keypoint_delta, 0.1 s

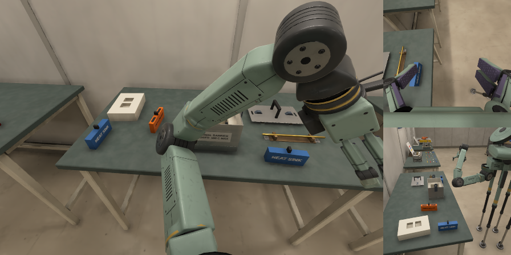R 307 226 203, 69 72 -4, -12 6 -99, 120. Base. Camera 517, 0 65 76, 100 0 0

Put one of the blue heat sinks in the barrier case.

R500501500499500503503500502 B500500500
